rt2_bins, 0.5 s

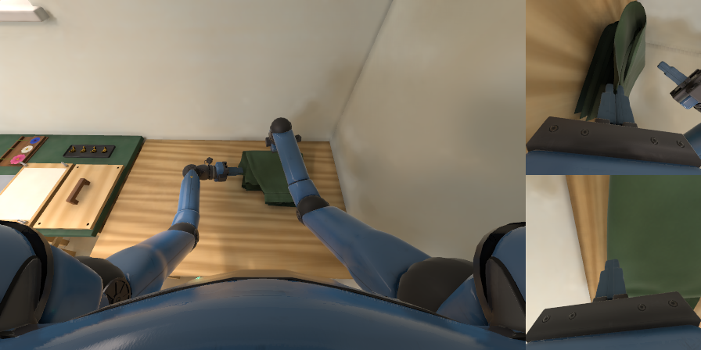R 692 -50 956, 37 6 -93, -91 -17 -37, 0. L 604 114 886, 29 -88 -38, 12 -36 92, 4. Base. Head 0 57. Camera 100 0 1639, 54 0 -84, 0 -100 0

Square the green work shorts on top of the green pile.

0 128 128 128 128 128 128 255 125 127 128 129 128 132 249 128 128 128 128 128
